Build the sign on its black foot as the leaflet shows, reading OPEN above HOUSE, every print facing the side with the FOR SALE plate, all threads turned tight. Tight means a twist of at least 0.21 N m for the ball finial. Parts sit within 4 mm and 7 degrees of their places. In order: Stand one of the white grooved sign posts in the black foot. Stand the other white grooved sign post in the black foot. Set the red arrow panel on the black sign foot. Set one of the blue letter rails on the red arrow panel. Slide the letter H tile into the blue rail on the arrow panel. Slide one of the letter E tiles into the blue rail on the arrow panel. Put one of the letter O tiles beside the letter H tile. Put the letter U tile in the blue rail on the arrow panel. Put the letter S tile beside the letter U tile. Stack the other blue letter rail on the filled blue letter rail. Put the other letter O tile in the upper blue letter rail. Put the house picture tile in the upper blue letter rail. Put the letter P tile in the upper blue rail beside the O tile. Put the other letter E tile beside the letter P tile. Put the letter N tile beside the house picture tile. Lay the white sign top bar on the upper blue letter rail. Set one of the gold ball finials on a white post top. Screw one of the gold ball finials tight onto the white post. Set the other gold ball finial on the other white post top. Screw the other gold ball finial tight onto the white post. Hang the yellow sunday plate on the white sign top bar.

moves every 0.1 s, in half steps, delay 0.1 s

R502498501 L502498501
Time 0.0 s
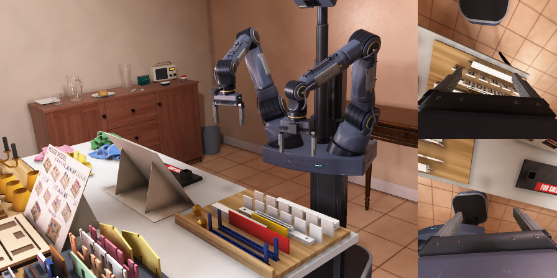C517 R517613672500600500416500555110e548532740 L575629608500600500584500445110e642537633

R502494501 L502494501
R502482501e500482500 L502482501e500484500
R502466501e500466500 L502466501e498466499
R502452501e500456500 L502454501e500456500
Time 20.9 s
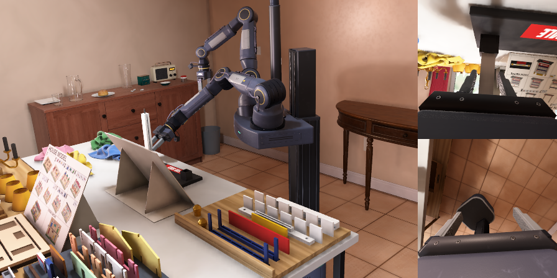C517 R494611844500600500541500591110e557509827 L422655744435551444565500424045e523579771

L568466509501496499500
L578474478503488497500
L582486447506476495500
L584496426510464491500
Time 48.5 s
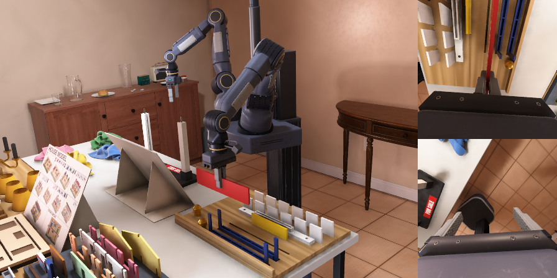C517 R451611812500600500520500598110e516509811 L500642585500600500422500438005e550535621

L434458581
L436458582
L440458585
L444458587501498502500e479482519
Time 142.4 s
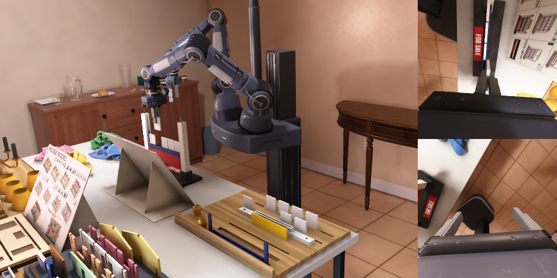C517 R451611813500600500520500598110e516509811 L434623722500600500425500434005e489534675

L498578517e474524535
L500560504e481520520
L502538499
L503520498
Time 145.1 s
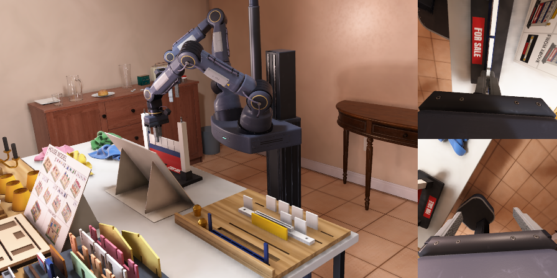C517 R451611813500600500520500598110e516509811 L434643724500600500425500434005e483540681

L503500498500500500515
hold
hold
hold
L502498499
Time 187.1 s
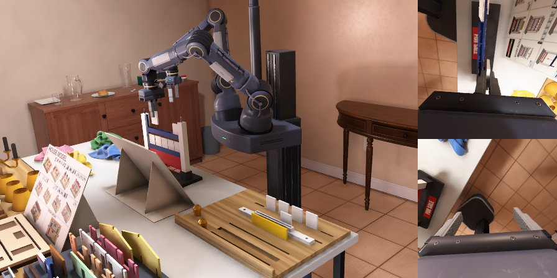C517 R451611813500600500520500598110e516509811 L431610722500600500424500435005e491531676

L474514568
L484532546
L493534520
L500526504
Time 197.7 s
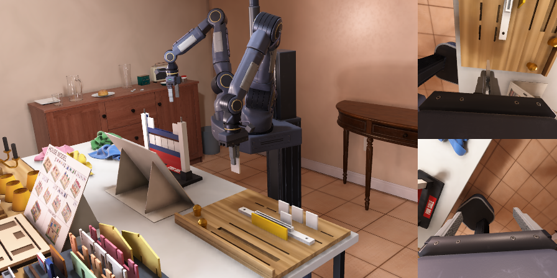C517 R451611813500600500520500598110e516509811 L514637626501600500422500438005e555514645

L422456565
L423454562
L422454565500498500500
L423454567
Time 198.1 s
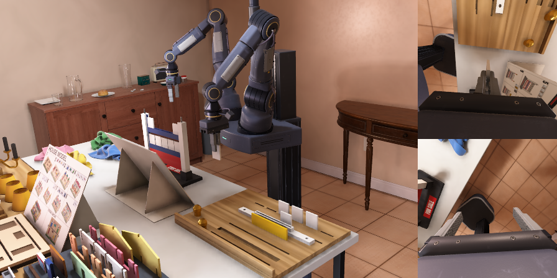C517 R451611813500600500520500598110e516509811 L497627640500600500422500437005e551514647

L426456568
L427456567501498502500
L428454568
L430454572
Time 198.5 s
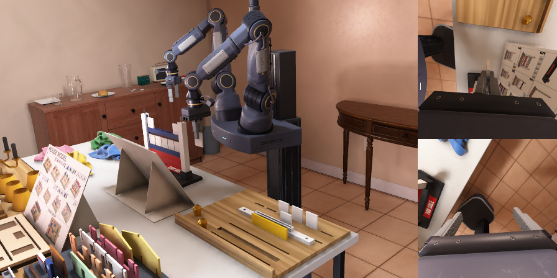C517 R451611813500600500520500598110e516509811 L480617654500600499423500436005e543515646

L431454573e445514492
L435454576
L439454578503498501500
L443452585
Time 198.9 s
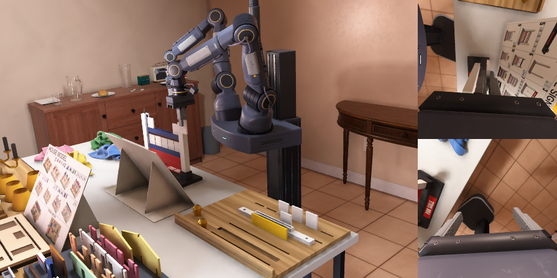C517 R451611812500600500520500598110e516509811 L465607671500600500423500436005e531517646

L451454588500498500500
L461458593
L467468597
L471490595
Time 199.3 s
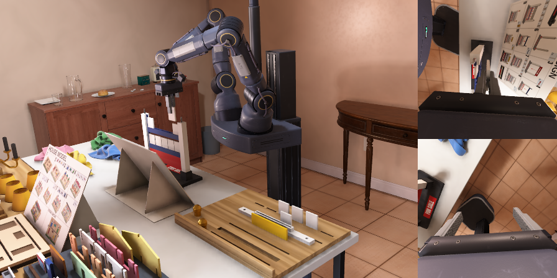C517 R451611813500600500520500598110e516509811 L455598690501600500424500435005e518519652

L475518586
L484546557
L495564524501498502500
L501568506
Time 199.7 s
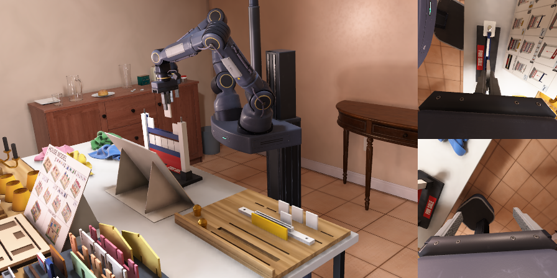C517 R451611813500600500520500598110e516509811 L450604706501600500424500435005e507523658

L502560499
L503544498
L503528498e492502507
hold
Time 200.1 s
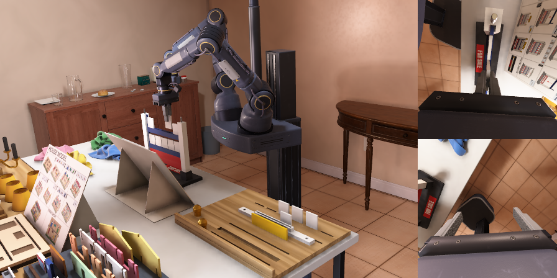C517 R451611813500600500520500598110e516509811 L450616706500600500425500434005e503525659

L502502499
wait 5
L503500498
hold
hold
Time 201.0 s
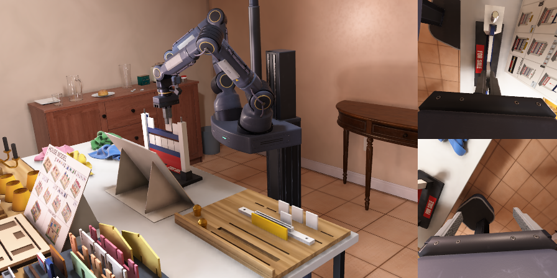C517 R451611813500600500520500598110e516509811 L450617706500600500425500434005e503525659

hold
L503500498
L505502497
L504504495
L506506494500502500500
L505508497
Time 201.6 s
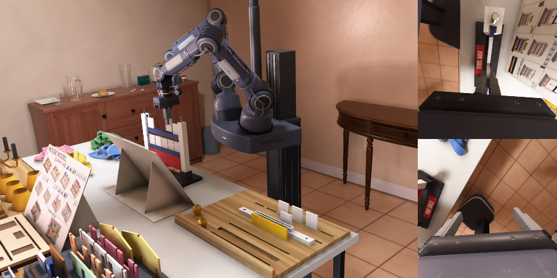C517 R451611813500600500520500598110e516509811 L450618706500600500425500434005e503525659

L503510498
L502510499
L502510499
L503510498
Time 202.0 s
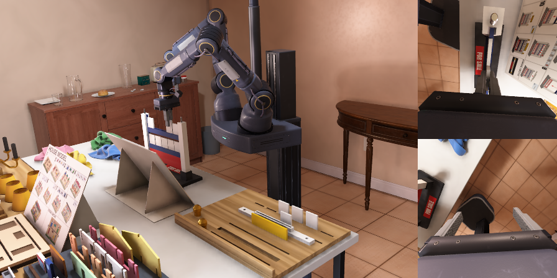C517 R451611813500600500520500598110e516509811 L451620705500600500424500435005e502525659

L503508498e499498507
L502506499
L503504501
L503504501
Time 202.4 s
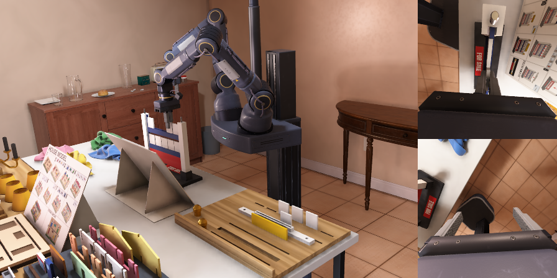C517 R451611813500600500520500598110e516509811 L451622705500600500424500435005e502525660

hold
hold
L502498499
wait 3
L503500501500500500515
hold
hold
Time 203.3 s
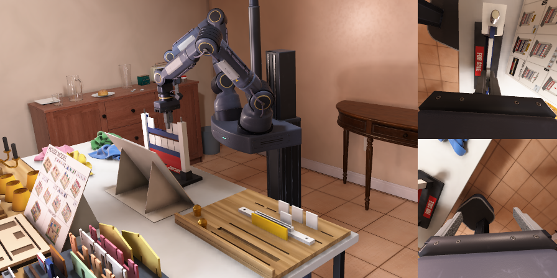C517 R451611813500600500520500598110e516509811 L451622705500600500424500435005e502525660

hold
L503498498
hold
L502494499
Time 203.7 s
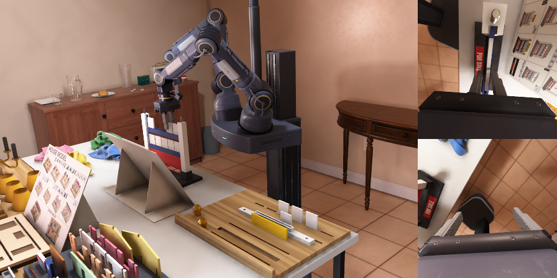C517 R451611813500600500520500598110e516509811 L451622705500600500424500435020e502525660

L502486499
L502472499
L502450499
L505428497
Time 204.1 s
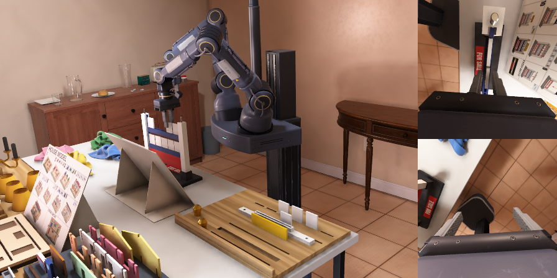C517 R451611813500600500520500598110e516509811 L451618705501600500424500435020e505523660

L509410492
L518416476
L539442448
L559472425
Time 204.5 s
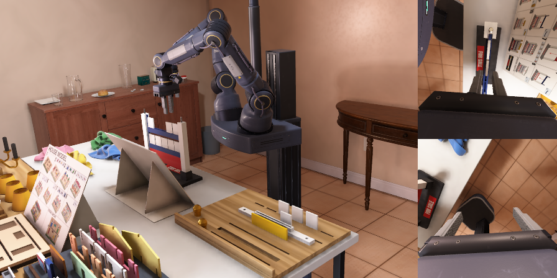C517 R451611813500600500520500598110e516509811 L453601702500600500424500435020e516517657

L566498414
L567514411
L567524411
L568530413500502500500
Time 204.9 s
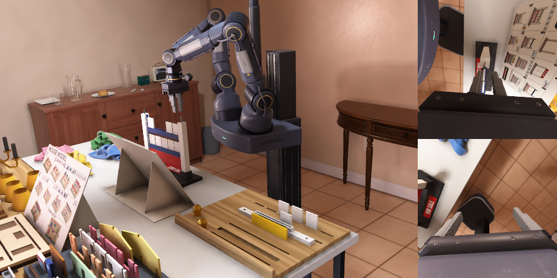C517 R451611813500600500520500598110e516509811 L467601683500600500424500435020e535513651

L567534416
L567536416
L565534417
L564534418497502499500
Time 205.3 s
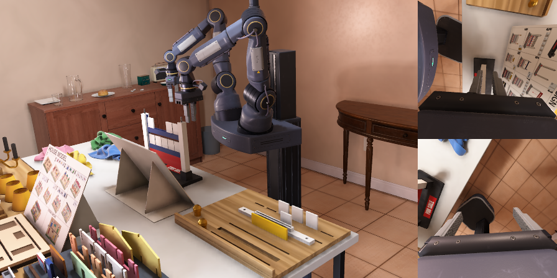C517 R451611813500600500520500598110e516509811 L481609665500600501424500435020e549511652

L564534418
L564534418
L564534418500500500500
L566536414500502500500
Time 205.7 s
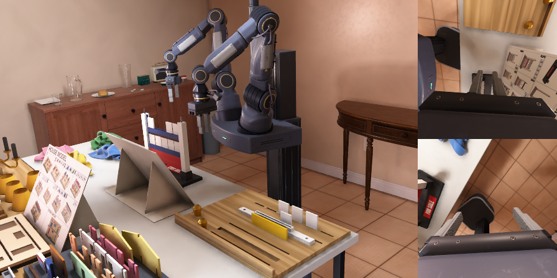C517 R451611813500600500520500598110e516509811 L495617647500600500423500436020e556510654

L566536414
L565536417
L564536418
L564536415
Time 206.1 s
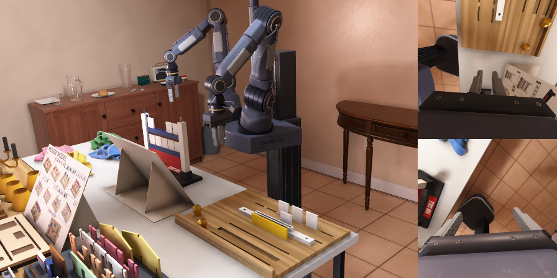C517 R451611813500600500520500598110e516509811 L508625628500600501422500437020e557511653

L563534416500502500500
L564534418
L564534418497502499500
L564534418e502526455
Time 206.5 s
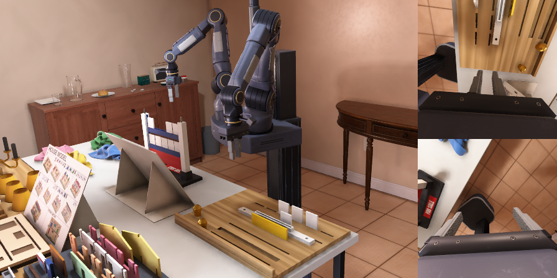C517 R451611812500600500520500598110e516509811 L522633610500600501422501438020e555514645

L564536418e510532448
L564536418e519538445
L562534419500502500500e532544447
L564536418e546550447
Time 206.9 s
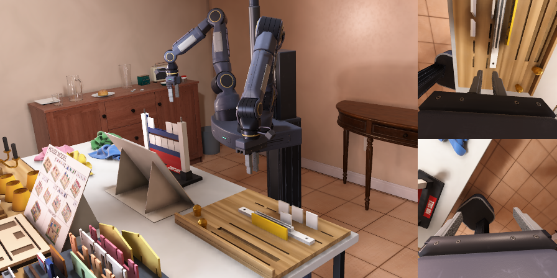C517 R451611812500600500520500598110e516509811 L535641592500600501421500438020e560523634

L564538418e553556447
L561540422e557562451
L559546425498502501500e559572455
L552552434e554576458
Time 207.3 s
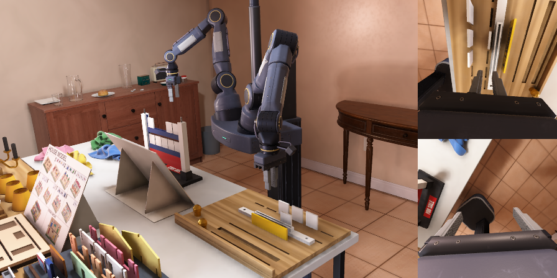C517 R451611812500600500520500598110e516509811 L549649574500600501421501439020e572537622

L538558453e534566462
L520554475e514550472
L506540490
L500524500
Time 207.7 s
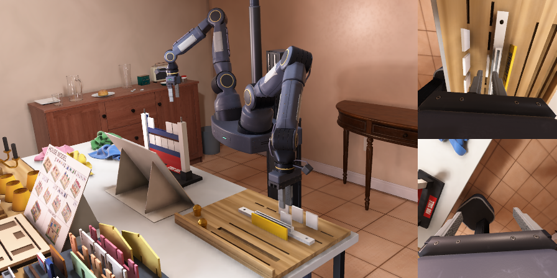C517 R451611812500600500520500598110e516509811 L556662565500600501420500439020e577548616

L499508503
hold
hold
hold
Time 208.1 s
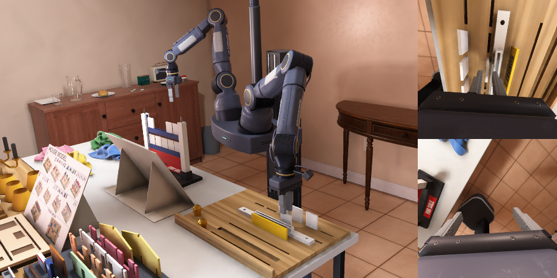C517 R451611812500600500520500598110e516509811 L556664565500600500420500439020e577549616

hold
L499498503
L498498504
hold
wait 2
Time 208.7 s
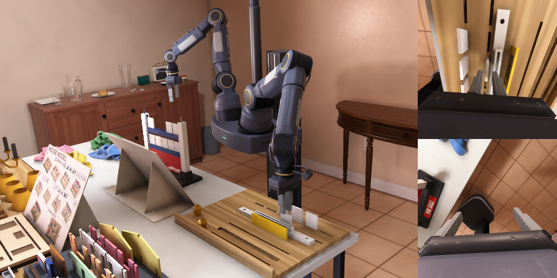C517 R451611812500600500520500598110e516509811 L556664565500600500420500439020e576549616

L501504502
L499510503
L499520503500498500500
L501526502
L501524502
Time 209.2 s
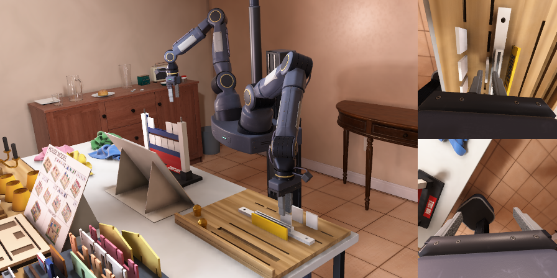C517 R451611812500600500520500598110e516509811 L555667565500600500421500439020e576552614

L501516502
L501506502
hold
hold
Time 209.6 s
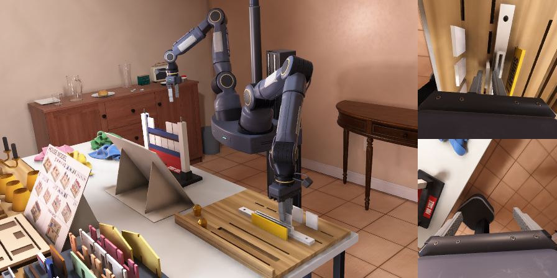C517 R451611812500600500520500598110e516509811 L556670565500600500421500439020e576553613

L501498502500500500480
hold
hold
hold
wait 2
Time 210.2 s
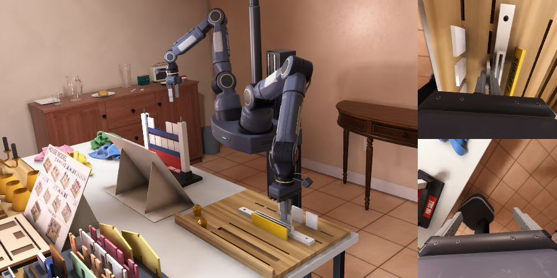C517 R451611812500600500520500598110e516509811 L556670565500600500421500439005e576553613

hold
L499490503
L499480503
L501466502
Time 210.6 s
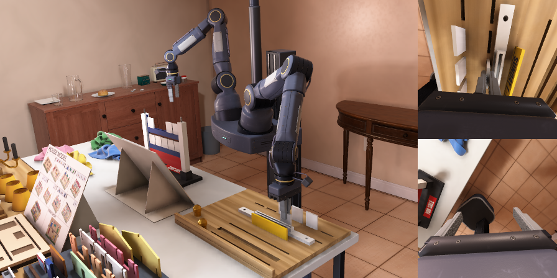C517 R451611812500600500520500598110e516509811 L555668565500600500421500439005e576552614

L499456503
L490438510
L481426523
L462424542
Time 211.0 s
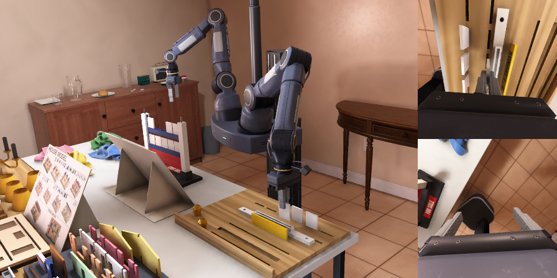C517 R451611812500600500520500598110e516509811 L553656567500600500421500439005e575543619

L446430558
L436442569
L432450571
L429456573
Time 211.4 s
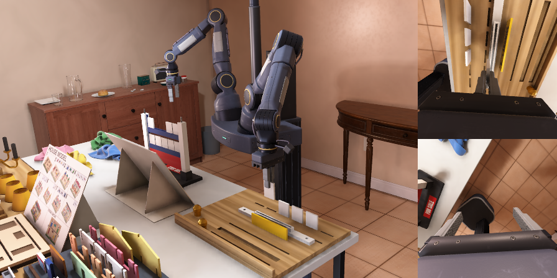C517 R451611812500600500520500598110e516509811 L540643581500600500421500439005e569529629

L430462574500498500500
L429464577
L429464577
L430466574
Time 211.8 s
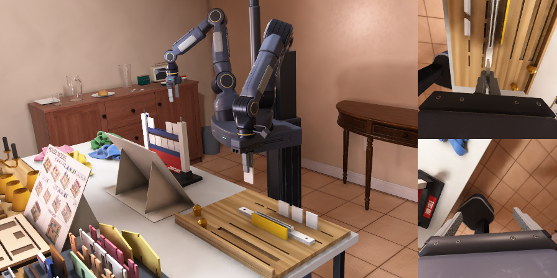C517 R451611812500600500520500598110e516509811 L524635598500600499422500438005e563520637

L428466575
L428466575501498502500
L426464576
L428464575
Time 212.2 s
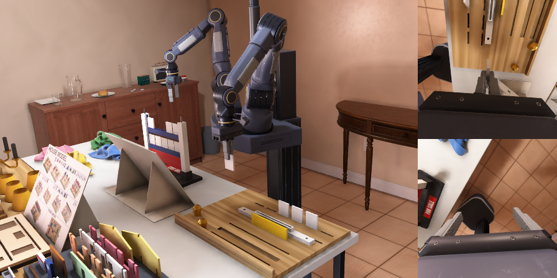C517 R451611812500600500520500598110e516509811 L508628614500600499422500437005e559516642

L430466574
L431466576
L429466577502498499500e481504490
L429466577e474510483
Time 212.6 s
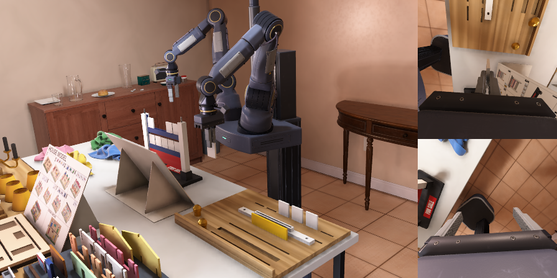C517 R451611813500600500520500598110e516509811 L493620631500600500423500437005e555516643

L431466576e468510484
L433466577501500502500e462510485
L433466580
L434466579
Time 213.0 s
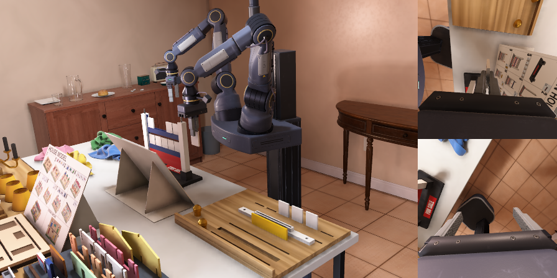C517 R451611813500600500520500598110e516509811 L478613648500600500423500436005e547518640

L434464581500498500500
L435464580
L438466581
L440466585501500502500
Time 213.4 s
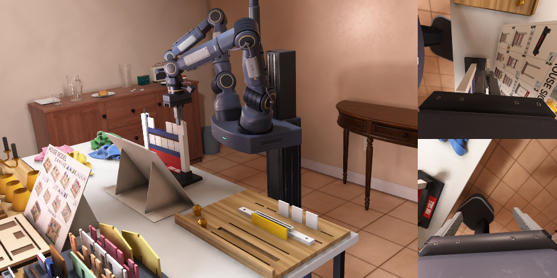C517 R451611813500600500520500598110e516509811 L463605665501600500423500436005e532521639

L439466587
L445466586501498502500e427518521
L450466590
L458466595
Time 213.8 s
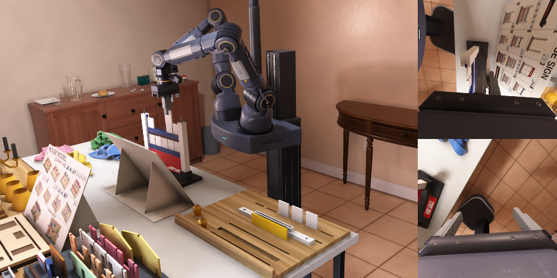C517 R451611813500600500520500598110e516509811 L451598685500600500424500435005e516524644

L466470598
L472486601
L477504601500498500500
L483538583e455504562
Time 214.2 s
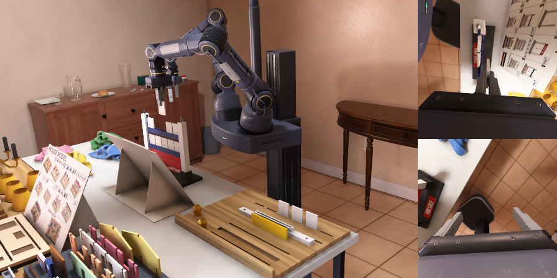C517 R451611813500600500520500598110e516509811 L444595707500600499425500434005e503527656

L487570562e471496562
L495578535e480500546
L500570512e487504526
L502550499e491504512
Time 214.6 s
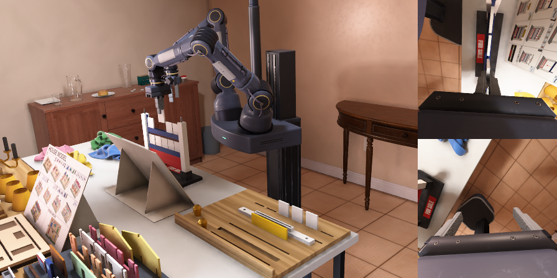C517 R451611813500600500520500598110e516509811 L441611716500600499425500434005e497527667

L503530498e494504506
L503514498e497502502
hold
hold
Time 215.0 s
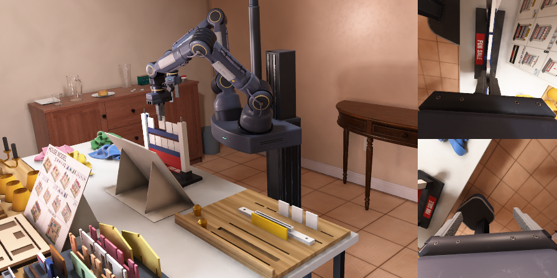C517 R451611813500600500520500598110e516509811 L442615716500600500425500434005e496527668

hold
hold
hold
L505500497
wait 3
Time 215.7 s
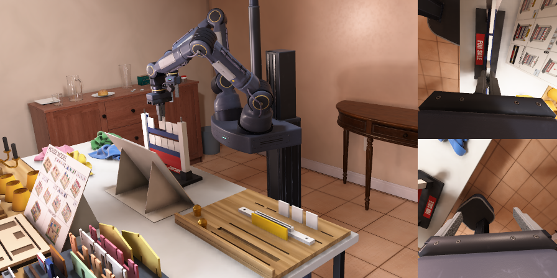C517 R451611813500600500520500598110e516509811 L442615715500600500425500434005e497527667

L503500498
L504502495
L506504494
L508506493
L507508496
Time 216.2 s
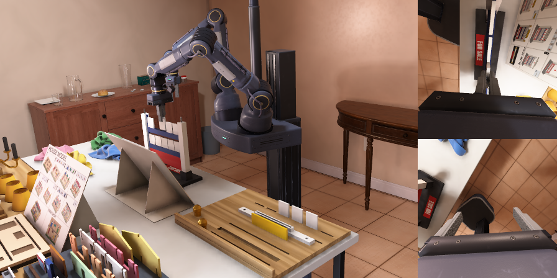C517 R451611813500600500520500598110e516509811 L443616715500600500425500434005e497527667

L503508498
L503510498
L503510498
L502510499
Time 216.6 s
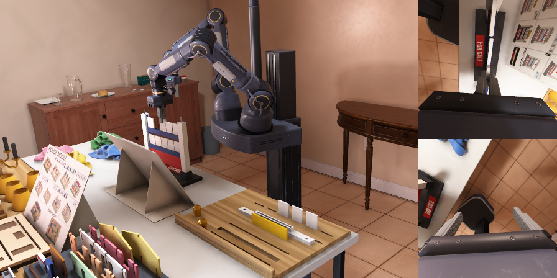C517 R451611813500600500520500598110e516509811 L443618714500600500425500434005e496528667

L503510501
L503508501
L502506499e500498504
Le502498503
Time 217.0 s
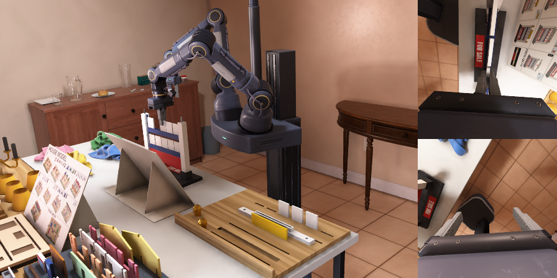C517 R451611813500600500520500598110e516509811 L443620715500600500425500434005e496528667

L503502498
hold
hold
L502498499500500500500
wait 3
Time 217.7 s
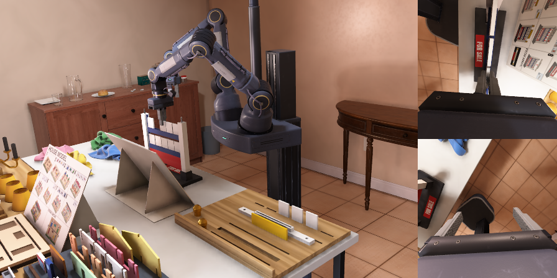C517 R451611813500600500520500598110e516509811 L443620715500600500425500434005e496528668

L503500498500500500515
hold
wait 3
L502498499
hold
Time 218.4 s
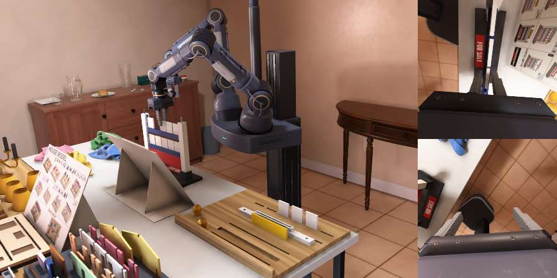C517 R451611813500600500520500598110e516509811 L443621714500600500425500434020e496528668

L503490501
L503482498
L502464495
L502446487
